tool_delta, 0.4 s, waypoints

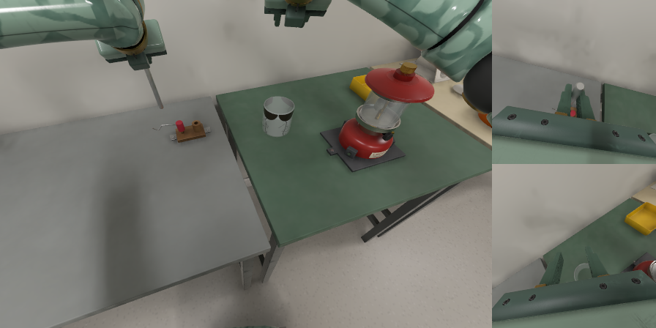R 97 147 528, 8 62 78, 99 1 -11, 43. L -240 211 485, -27 63 72, 94 0 35, 11. Base. Camera 457, 0 78 63, 100 0 0

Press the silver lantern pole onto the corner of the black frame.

R500500500 L525402483505499496489 B500500500
